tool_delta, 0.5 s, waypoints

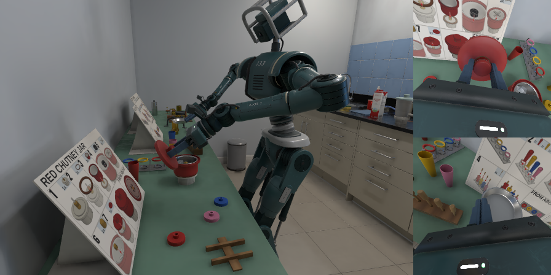R -122 300 1469, -76 51 -40, -64 -46 62, 1. L -112 261 761, -82 57 -2, -3 0 100, 36. Base. Camera 463, 0 27 96, 100 0 0

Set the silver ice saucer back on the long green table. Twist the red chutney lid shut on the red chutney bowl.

R411434497495496510499 L500500500500500500486 B500500500
